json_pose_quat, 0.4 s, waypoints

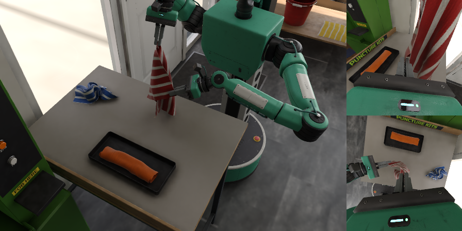R 519 -132 1257, 35 4 -94, 46 -88 14, 3. L 545 -46 1057, 50 -77 -39, -86 -47 -17, 2. Base. Camera 1279 500 1941, -54 -39 -75, -59 80 0
{"right": {"position": [0.519, -0.132, 1.257], "rotation": [0.027, 0.953, 0.244, 0.176], "gripper": 0.003}, "left": {"position": [0.545, -0.046, 1.057], "rotation": [0.218, 0.690, -0.465, 0.510], "gripper": 0.002}, "base": [0.000, 0.000, 0.000]}

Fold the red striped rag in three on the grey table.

{"right": {"position": [0.527, -0.119, 1.256], "rotation": [0.050, 0.908, 0.377, 0.175], "gripper": 0.005}, "left": {"position": [0.545, -0.011, 1.068], "rotation": [0.177, 0.706, -0.489, 0.481], "gripper": 0.000}}
